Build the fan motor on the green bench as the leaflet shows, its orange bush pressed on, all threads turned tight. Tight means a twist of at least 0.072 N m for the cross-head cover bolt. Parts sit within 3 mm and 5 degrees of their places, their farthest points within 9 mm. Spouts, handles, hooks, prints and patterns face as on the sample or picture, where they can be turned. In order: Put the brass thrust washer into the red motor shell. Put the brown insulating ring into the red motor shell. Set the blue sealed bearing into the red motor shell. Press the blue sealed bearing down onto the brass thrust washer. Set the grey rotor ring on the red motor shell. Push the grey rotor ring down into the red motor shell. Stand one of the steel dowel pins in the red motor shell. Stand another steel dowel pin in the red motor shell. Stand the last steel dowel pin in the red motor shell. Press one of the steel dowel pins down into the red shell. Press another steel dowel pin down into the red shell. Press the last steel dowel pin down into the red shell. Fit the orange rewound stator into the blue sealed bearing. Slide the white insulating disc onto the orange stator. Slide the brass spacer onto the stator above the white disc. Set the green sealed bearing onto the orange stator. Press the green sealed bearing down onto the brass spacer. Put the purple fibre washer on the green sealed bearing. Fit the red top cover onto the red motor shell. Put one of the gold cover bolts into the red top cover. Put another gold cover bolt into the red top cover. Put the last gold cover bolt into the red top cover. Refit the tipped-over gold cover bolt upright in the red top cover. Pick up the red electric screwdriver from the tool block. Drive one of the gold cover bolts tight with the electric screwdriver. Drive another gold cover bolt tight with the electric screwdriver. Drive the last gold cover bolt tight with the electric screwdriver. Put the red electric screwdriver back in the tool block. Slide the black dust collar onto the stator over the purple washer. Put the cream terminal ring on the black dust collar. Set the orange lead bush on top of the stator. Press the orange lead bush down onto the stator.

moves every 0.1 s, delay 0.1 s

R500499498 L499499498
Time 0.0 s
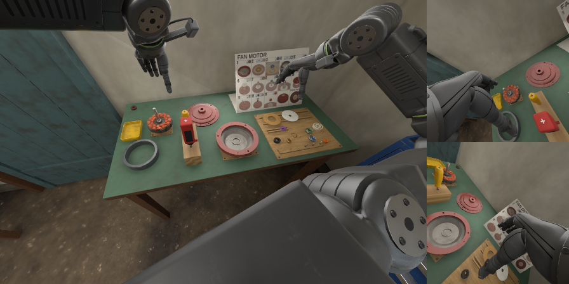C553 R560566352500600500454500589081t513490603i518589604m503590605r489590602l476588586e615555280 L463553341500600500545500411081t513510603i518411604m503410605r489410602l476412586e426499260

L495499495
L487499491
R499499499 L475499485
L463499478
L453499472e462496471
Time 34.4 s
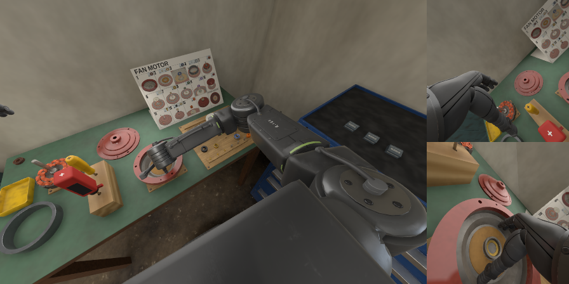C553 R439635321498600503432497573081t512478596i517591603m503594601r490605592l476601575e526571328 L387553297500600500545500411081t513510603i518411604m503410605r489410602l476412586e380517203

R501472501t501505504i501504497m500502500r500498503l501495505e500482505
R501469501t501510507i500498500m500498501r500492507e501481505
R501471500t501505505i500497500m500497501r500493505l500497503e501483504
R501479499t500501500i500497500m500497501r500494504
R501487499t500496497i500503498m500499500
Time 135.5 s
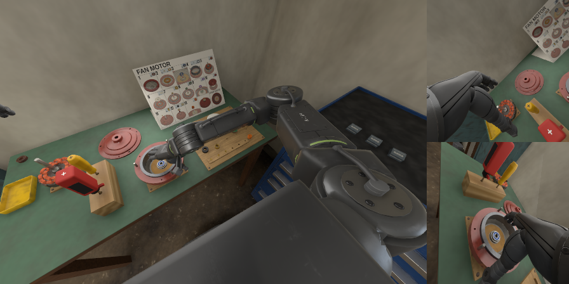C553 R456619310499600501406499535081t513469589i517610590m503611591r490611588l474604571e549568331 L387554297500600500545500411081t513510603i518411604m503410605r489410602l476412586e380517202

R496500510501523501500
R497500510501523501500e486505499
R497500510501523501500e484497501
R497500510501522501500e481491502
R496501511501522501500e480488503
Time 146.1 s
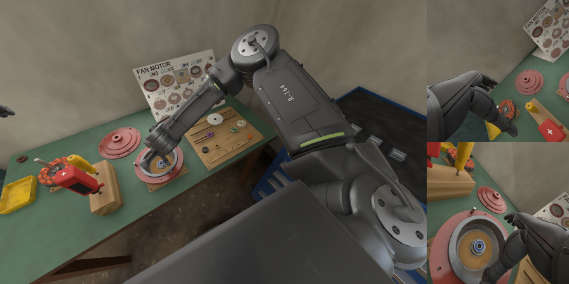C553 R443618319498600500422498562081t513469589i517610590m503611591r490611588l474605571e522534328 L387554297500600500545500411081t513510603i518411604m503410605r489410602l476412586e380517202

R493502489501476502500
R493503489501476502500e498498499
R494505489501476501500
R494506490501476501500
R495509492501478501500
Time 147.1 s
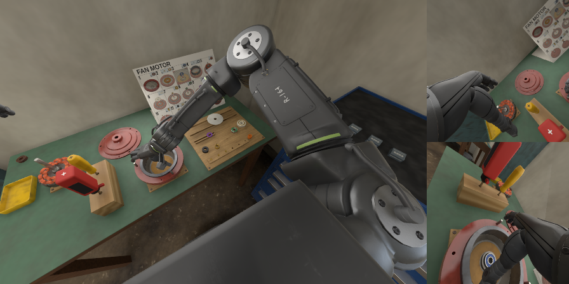C553 R438623313495600501401495511081t513469589i517610590m503611591r490611588l474605571e520534328 L387554297500600500545500411081t513510603i518411604m503410605r489410602l476412586e380517202

hold
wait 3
R500504501
R499508501
R499511501
R499510500
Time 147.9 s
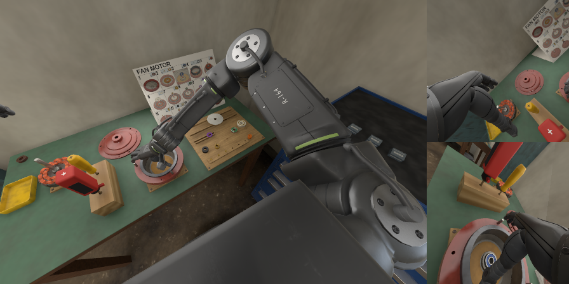C553 R438625313495600500401495512081t513469589i517610590m503611591r490611588l474605571e520537328 L387554297500600500545500411081t513510603i518411604m503410605r489410602l476412586e380517202

R500506500
hold
hold
R501501499500501500500
Ri501498501
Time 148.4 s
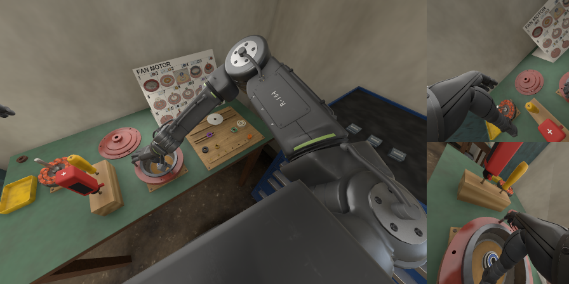C553 R437627313494600501401494512081t513469589i517611589m503611591r490611588l474605571e520539329 L387554297500600500545500411081t513510603i518411604m503410605r489410602l476412586e380517203

hold
hold
R503502499i500498502
R503504498
R503506498
R503507498i501496503
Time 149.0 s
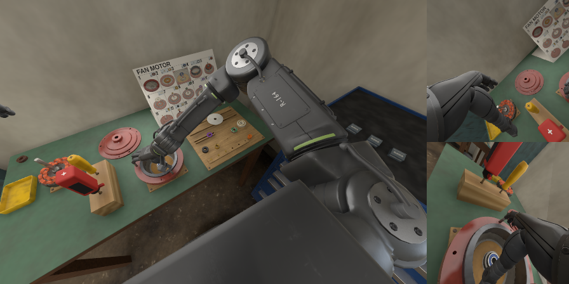C553 R438627313494600501401494512081t513469589i517612588m503611591r490611588l474605571e521540329 L387554297500600500545500411081t513510603i518411604m503410605r489410602l476412586e380517203

R503508499i501495504
R502507499i501493505
Ri501492507
Ri500490508
Ri500490508
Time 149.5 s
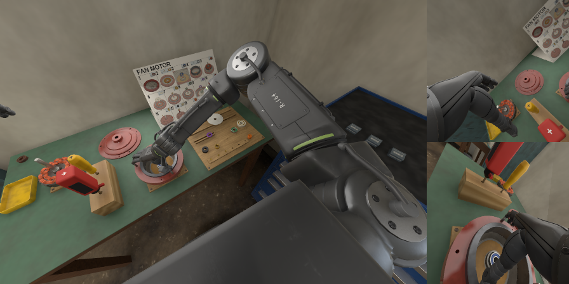C553 R438628313494600501401494512081t512468589i518615586m503611591r490611588l474605571e521541329 L387554297500600500545500411081t513510603i518411604m503410605r489410602l476412586e380517203

Ri500489508
Ri499488509
Rt501501501i499487509
Ri499486509
R503506500
R503506501499500498500i499485510
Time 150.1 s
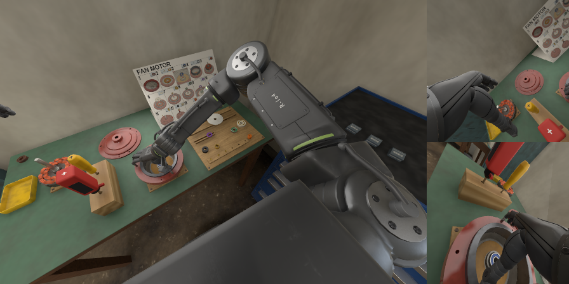C553 R438628313493600501401493512081t512469588i518613588m503611591r490611588l474605571e521541330 L387554297500600500545500411081t513510603i518411604m503410605r489410602l476412586e380517203

R504506501499500497500t501501501
Ri499485510
R503507500t501501501i498484510
Ri498483510
hold
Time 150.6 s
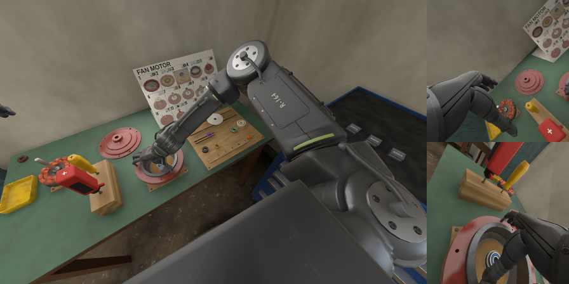C553 R438628313493600500401493512081t513469589i519612588m503611591r490611588l474605571e521541330 L387554297500600500545500411081t513510603i518411604m503410605r489410602l476412586e380517203

R503507500500501497500i498483510
Ri498483510
Rt500501501
Ri498483510
hold
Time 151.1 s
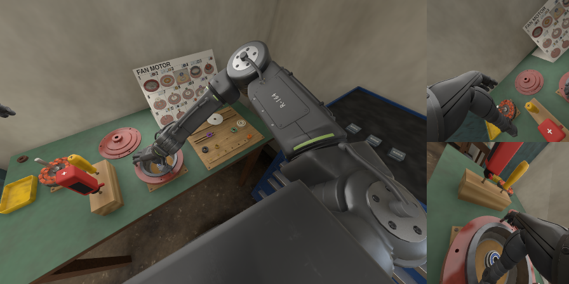C553 R438628313493600500401493512081t513469589i517610589m503611591r490611588l474605571e521541330 L387554297500600500545500411081t513510603i518411604m503410605r489410602l476412586e380517203

hold
R503508500i501483509
R503509500500500495500
R503510500e493501498
R503511500t499501501i501484509
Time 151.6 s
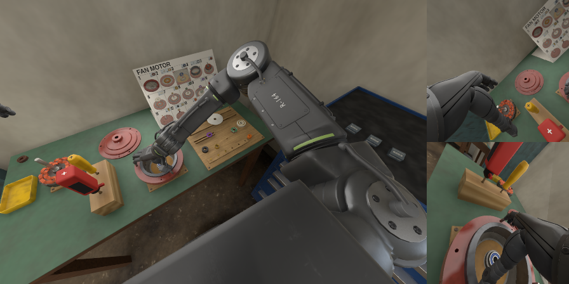C553 R438628314494600501401494512081t514469589i516609589m503611591r490611588l474605571e521541330 L387554297500600500545500411081t513510603i518411604m503410605r489410602l476412586e380517203

R503512499
hold
Ri502485510
R503512499499500495500
Rt498501501
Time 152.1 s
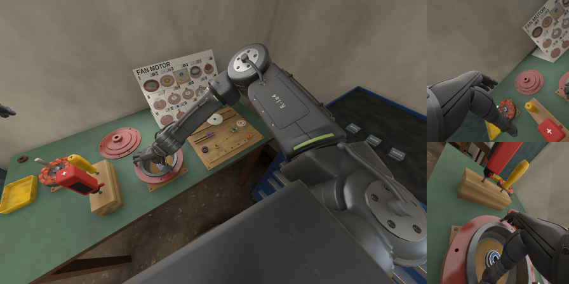C553 R438629314494600501401494512081t513469589i516611589m503611591r490611588l474605571e521542330 L387554297500600500545500411081t513510603i518411604m503410605r489410602l476412586e379517203

Ri503483510
hold
Ri503482511
hold
R503512499500500495500i503482511
R503513498500500494500i503481511
R503514498499499494500e490501497
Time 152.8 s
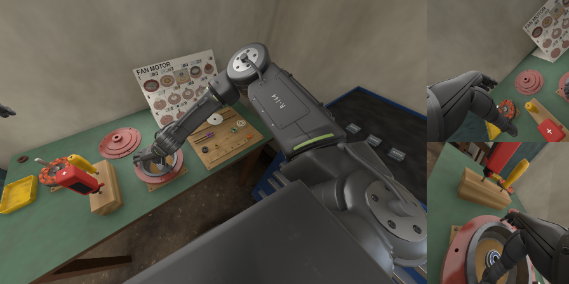C553 R438629314494600501401494513081t513469589i517612589m503611591r490611588l474605571e521542330 L387554297500600500545500411081t513510603i518411604m503410605r489410602l476412586e379517203

R503514498499499494500i503480511e492504498
Re492505498
R503514498i503479512
Ri503478512
hold
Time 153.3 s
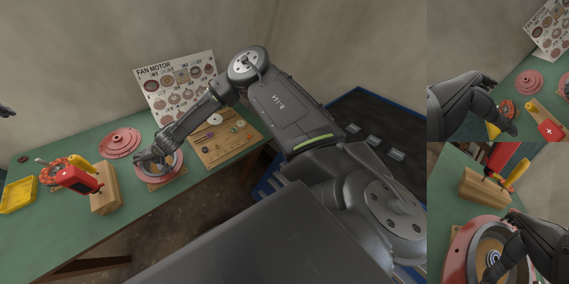C553 R437629314495600500401495513081t513469589i517612588m503611591r490611588l474605571e521544330 L386554297500600500545500411081t513510603i518411604m503410605r489410602l476412586e379517204

Ri503477513
hold
Ri503476513
hold
R503514498500499494500i503475513e490500497
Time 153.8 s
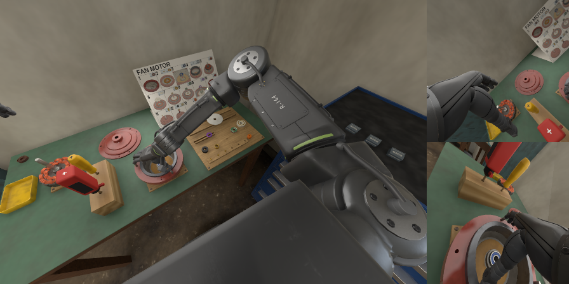C553 R438629314495600500401495513081t512469588i518612588m503611591r490611588l474605571e521544330 L386554297500600500545500411081t513510603i518411604m503410605r489410602l476412586e379517204

R503515498500498493500i502475513e490501497
R503516498e489504497
R503516498499499493500e489505497
R504516498i502474513e490503497
hold
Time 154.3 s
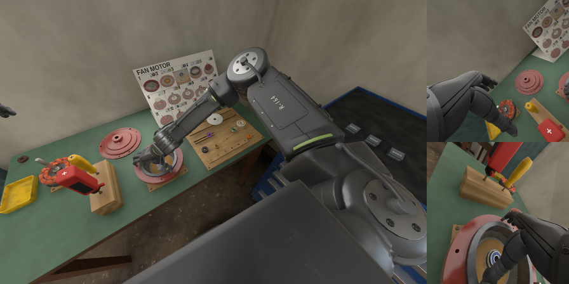C553 R437630314497600500401497512081t512468588i518612588m503611591r490611588l474605571e521545331 L386554298500600500545500411081t513510603i518411604m503410605r489410602l476412586e379517204

Rt500501502
R504516498500499494500i501473514
hold
hold
R501510499
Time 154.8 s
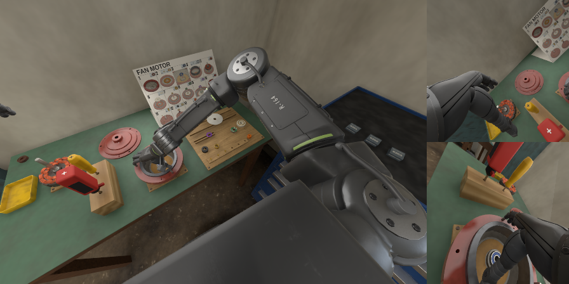C553 R437629314498600500401498511081t512469589i518612588m503611591r490611588l474605571e521544331 L386553298500600500545500411081t513510603i518411604m503410605r489410602l476412586e379517204

R499504499e491497497
R496496500e492493497
R495490499t500501501
R497487498t501500499
R501486497500501496500i500485506
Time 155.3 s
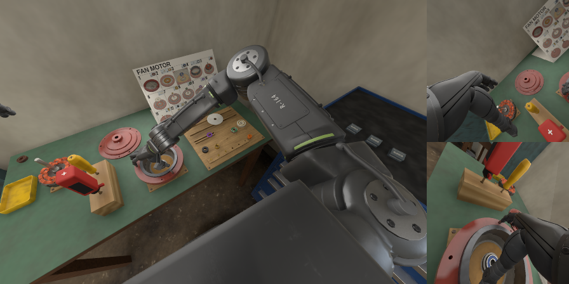C553 R436626313500600500401500511081t512470590i519598598m503611591r490611588l474605571e520542329 L387554297500600500545500411081t513510603i518411604m503410605r489410602l476412586e380517203

R509486494500505496500t500499499i500492503
R514487493499509497500t500499499i499510496
R515494492499510497500i499520491
R513501493499509498500i499519490
R509504495500506498500i499512492
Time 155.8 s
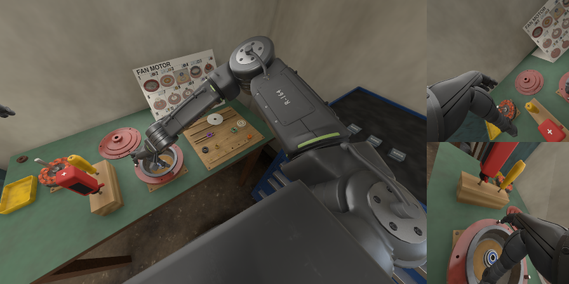C553 R440622311504600499402504521081t513469589i518605594m503611591r490611588l474605571e522540329 L387554297500600500545500411081t513510603i518411604m503410605r489410602l476412586e380517202

R506503497500503499500
hold
hold
hold
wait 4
R500504500
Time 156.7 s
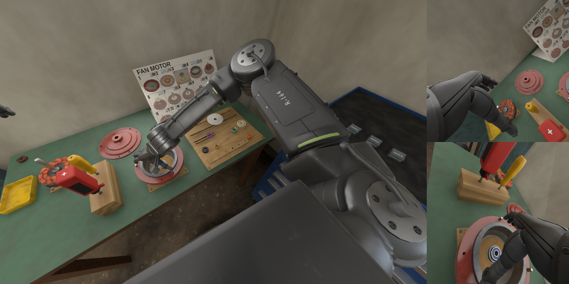C553 R441623310505600498403505524081t513469589i518610590m503611591r490611588l474605571e523540330 L387554297500600500545500411081t513510603i518411604m503410605r489410602l476412586e380517202

R500508499
R500511499
R500510499
R501507499
hold
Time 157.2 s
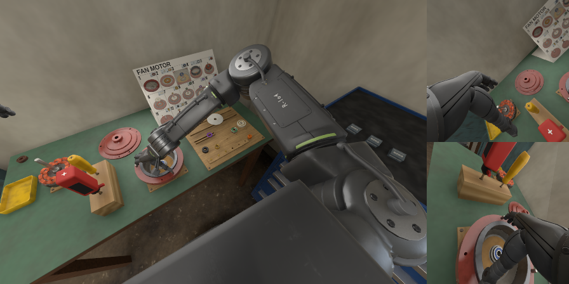C553 R441627310505600498403505524081t513468588i518610590m503611591r490611588l474605571e522543330 L387554297500600500545500411081t513510603i518411604m503410605r489410602l476412586e380517202

hold
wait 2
R502503500500500500500
R502504500500500499500
R503506500t500501501
R503507500500500499500e497500499
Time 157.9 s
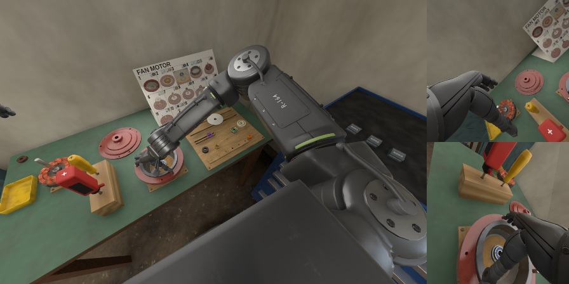C553 R441627310507600498403507524081t513468588i518610590m503611591r490611588l474605571e521543329 L387554297500600500545500411081t513510603i518411604m503410605r489410602l476412586e380517203

R503507500t499501501
R502507501
hold
Rt497501502
Rm500498502
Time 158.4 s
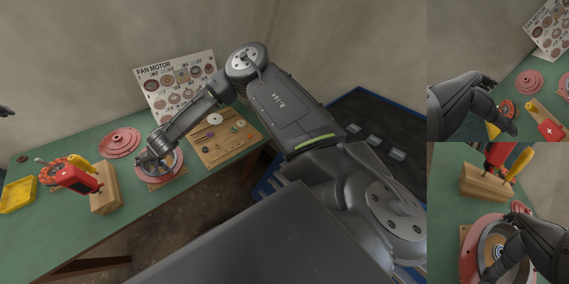C553 R441627311508600498403508524081t514468588i518610590m504612590r490611588l474605570e520542330 L387553297500600500545500411081t513510603i518411604m503410605r489410602l476412586e380517203

Rt497502502
hold
hold
R502507500
R502508500m499497503
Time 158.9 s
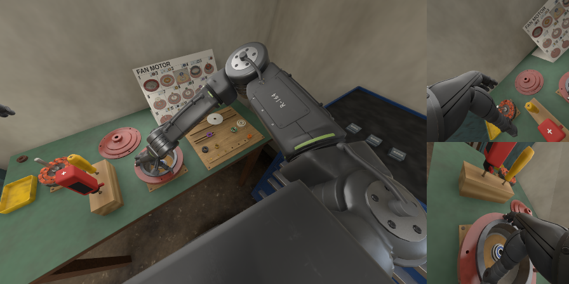C553 R441627311508600498403508524081t511468588i518610590m504612590r490611588l474605571e520542329 L387553297500600500545500411081t513510603i518411604m503410605r489410602l476412586e380517203

hold
R502509500499500501500t501502502
Rt502502502m499496503
Rm499496504
R502509500t503502503
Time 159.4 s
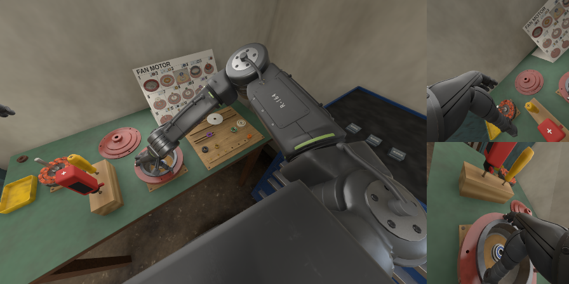C553 R441627311507600498403507523081t511469588i518610590m503612590r490611588l474605571e520542330 L387553297500600500545500411081t513510603i518411604m503410605r489410602l476412586e380517203

Rm499495504
Rt503502503
Rt503502503
Rm499494504
Rt503502503m499494505
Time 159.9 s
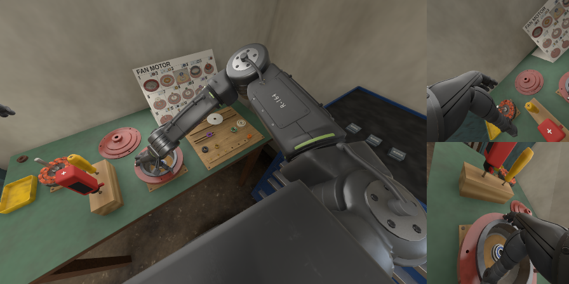C553 R441628311506600498403507523081t512468588i518610590m503612590r490611588l474605571e520542330 L387553297500600500545500411081t513510603i518411604m503410605r489410602l476412586e380517203

R502509500500501500500
R502510500500501502500t503503503
R502511499500501502500t503503503
R502511499500501503500t503503503m499493505
R502512500
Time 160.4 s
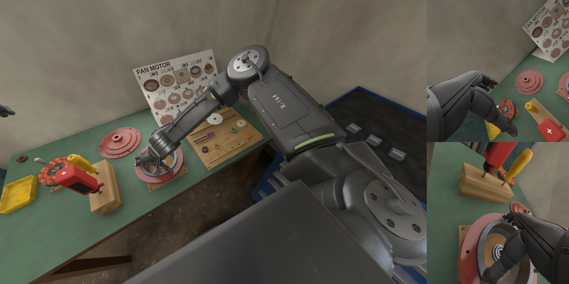C553 R441628311505600499403505523081t513468588i518610590m503612591r490611588l474605571e521544330 L387553297500600500545500411081t513510603i518411604m503410605r489410602l476412586e380517203

R502512500
hold
hold
Rt499504504m501492504
hold
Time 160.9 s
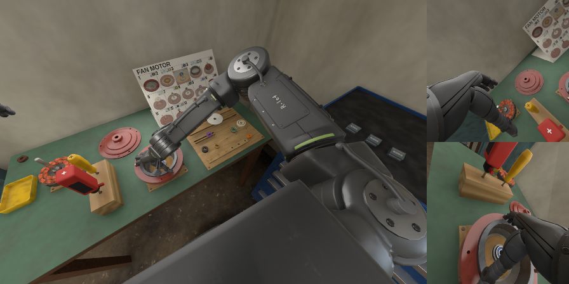C553 R441628311504600499403504524081t516468588i518610590m503612590r490611588l474605570e521544331 L387553298500600500545500411081t513510603i518411604m503410605r489410602l476412586e379517204

Rt498504505
Rt497505505
Rt496505505m501492505
R503511501501500502500m501491505
R503512501501501503500t496505505
Rt496505505
R503512502t495506505
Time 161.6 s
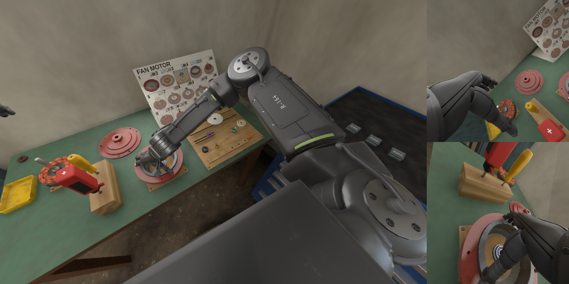C553 R441628311504600499403504525081t515468588i518610590m503612590r490611588l474605571e521545331 L387553298500600500545500411081t513510603i518411604m503410605r489410602l476412586e380517204

Rm501491506
Rt495506505
R502512502500500503500m500490506
hold
Rt495506506
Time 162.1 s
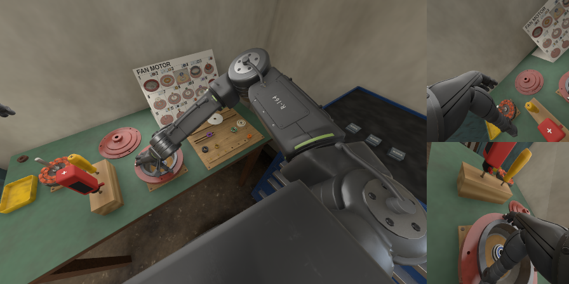C553 R441628311503600499403503525081t513468588i518610590m504611591r490611588l474605571e522545331 L387553298500600500545500411081t513510603i518411604m503410605r489410602l476412586e380517204

Rt495507506
hold
hold
R503512502501499503500m499490505
R503513502
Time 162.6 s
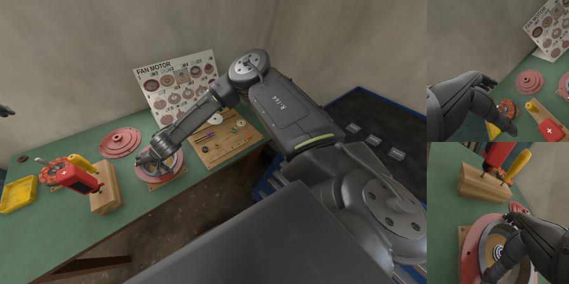C553 R441628311503600500403503525081t512468588i518610590m504611591r490611588l474605570e522545331 L387553298500600500545500411081t513510603i518411604m503410605r489410602l476412586e380517204

R503513502501499504500
R503514502t497507506m499490505
hold
hold
Rt500507506
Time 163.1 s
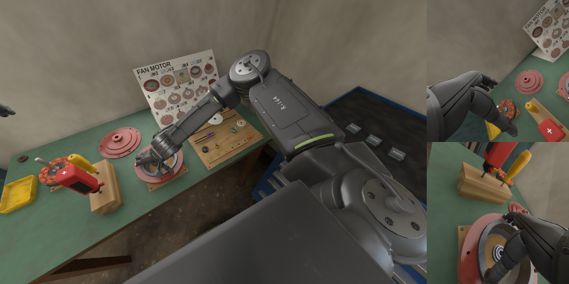C553 R441628311502600500403502524081t510468588i518610590m504611591r490611588l474605571e522546331 L387553298500600500545500411081t513510603i518411604m503410605r489410602l476412586e380517204

hold
Rt501507506
hold
Rt502507506m498490505
Rt502507507
Rt502507507
R504514501500501504500t502507507
Rt503507507
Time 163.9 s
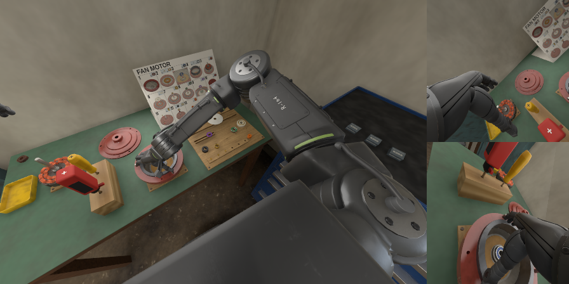C553 R441628311501600501403501524081t511468588i518610590m504610591r490611588l474605571e523546331 L387553298500600500545500411081t513510603i518411604m503410605r489410602l476412586e380517204

R504515501
R503515501500500504500
R503515501t503508507
hold
hold
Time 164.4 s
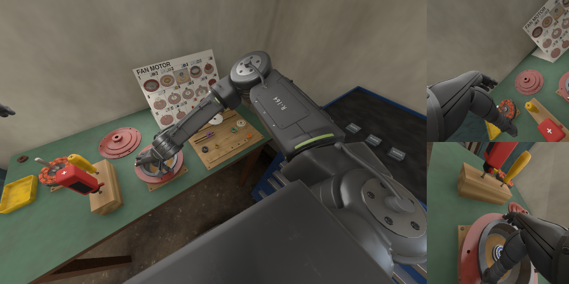C553 R441628311501600500403501524081t512468588i518610590m503610591r490611588l474605571e523547331 L387553298500600500545500411081t513510603i518411604m503410605r489410602l476412586e380517204

R504509501t503508507m499491506
R505503501
R506495500
R506488500
R505485499m500495502
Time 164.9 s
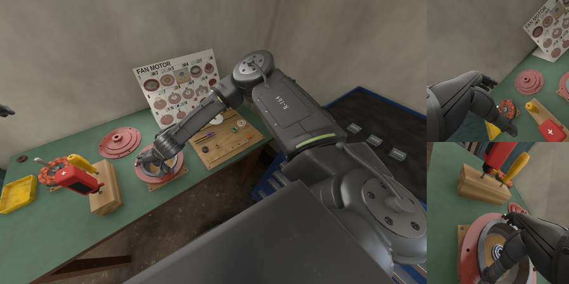C553 R442627311500600500403500524081t515471592i518610590m502603596r490611588l474605571e526546331 L387553297500600500545500411081t513510603i518411604m503410605r489410602l476412586e380516203

R503484499t500505503m501504497
R502484499t498498498m501508495e503488500
R501485499t498494495e500487499
R501489499t498494495m501505497
Rt499496496
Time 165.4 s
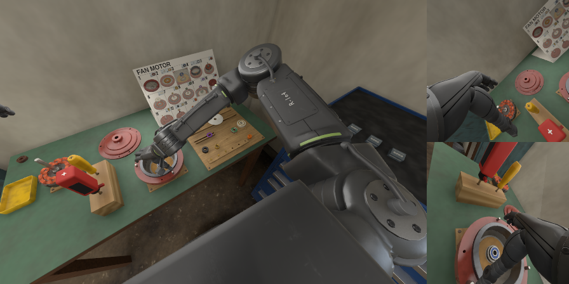C553 R443621310498600501403498524081t513471591i518610590m503610591r490611588l474605571e528542331 L387554297500600500545500411081t513510603i518411604m503410605r489410602l476412586e380517202

hold
Rt500499499
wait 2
Rt504502502i500501500
Rt528520509i501503498m500503500r499501499
Rt550548505i503507495m500509500r498503499l498500499
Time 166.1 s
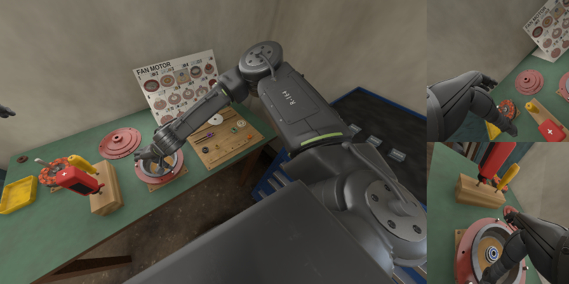C553 R443621310498600500403498524081t520473592i518611589m504612591r490611588l474605571e528542331 L387554297500600500545500411081t513510603i518411604m503410605r489410602l476412586e380517202

Rt552576489i504508493m500513498r497505498l496500499
Rt524589470i504505495m500515494r497509495l493501499
Rt489577467i502504496m500508496r497506497l494498501
hold
Rt482519491i500499501m500499501
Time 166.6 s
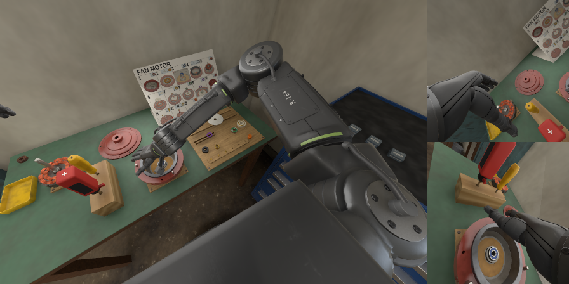C553 R443621310498600500403498524031t559581563i522620581m504628586r485620583l468602574e528542331 L387554297500600500545500411081t513510603i518411604m503410605r489410602l476412586e380517202

Rt492505499i499485510m500491507r500496503
Rt500499502i498465513m500472514r502482510l500493504
Rt502496504i498457506m500454510r503462511l503477509
Rt501496504i498464497m500457502r503455502l505463505
Rt501497502i499481495m500472496r502464495l505466497
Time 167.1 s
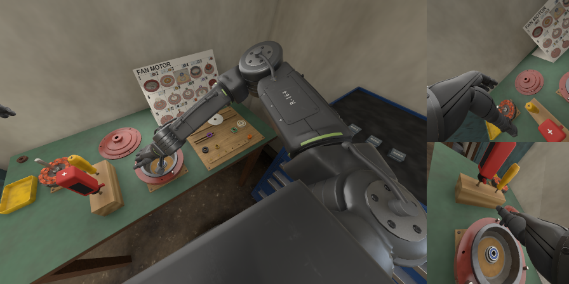C553 R443621310498600500403498524000t552582566i520576592m504584599r488584595l470579584e528542331 L387554297500600500545500411081t513510603i518411604m503410605r489410602l476412586e380517202

Rt502498500i499492496
Rt502499500m500494497
Rt501499501l501497498
R502500499499501501500
R502500498494502503500l500499499
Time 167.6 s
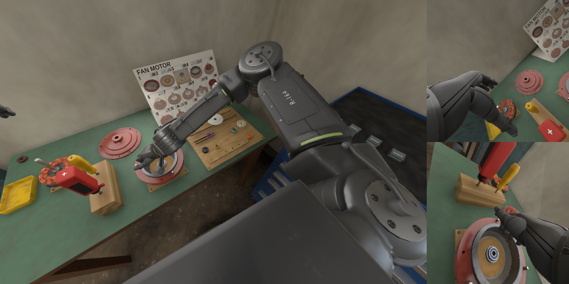C553 R443621310497600500403498525000t554580567i519568588m504571594r489566589l474557577e528542331 L387554297500600500545500411081t513510603i518411604m503410605r489410602l476412586e380517202

R504499495484506508500
R507497493472510514500
R512492494460515520500
R520485501452519525500
R530477512447523530500
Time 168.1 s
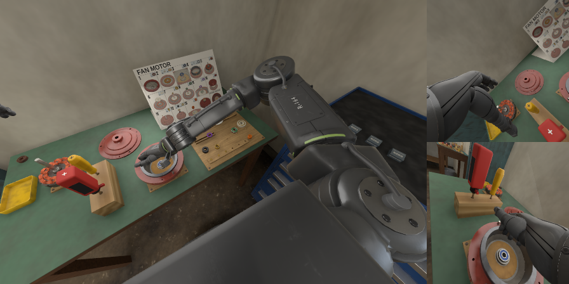C553 R445618307476590463409492541000t554580567i519568588m504571594r489566589l474557576e544553333 L387554297500600500545500411081t513510603i518411604m503410605r489410602l476412586e380517202

R543471525446526533500
R557468536449528535500
R569467543455527534500e589523461
R576468543462525531500e580511457
R575471537471520527500e567502458
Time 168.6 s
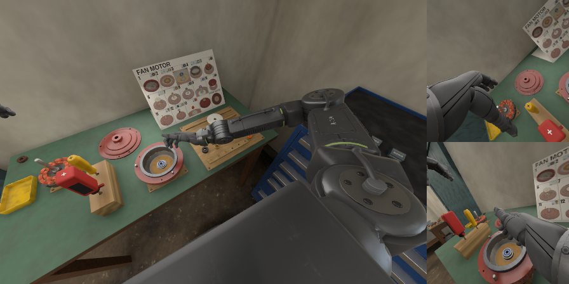C553 R468602322423523440438497578000t554580567i519568588m504571594r489566589l474557576e581566321 L387554297500600500545500411081t513510603i518411604m503410605r489410602l476412586e380517202

R565476528479516521500e551495464
R548483519486511515500e534496473
R529490510492506509500e520495484
R514495504
hold
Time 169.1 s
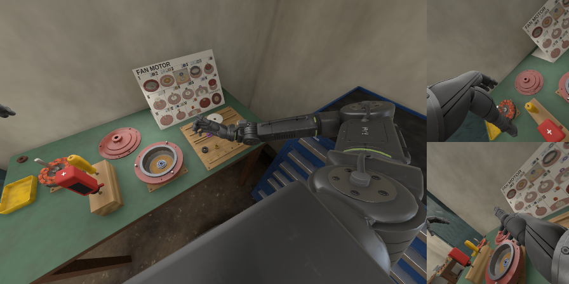C553 R483596329414501448448500586000t554580567i519568588m504571594r489566589l474557576e595564310 L387554297500600500545500411081t513510603i518411604m503410605r489410602l476412586e379517203

hold
hold
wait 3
R499499498
hold
hold
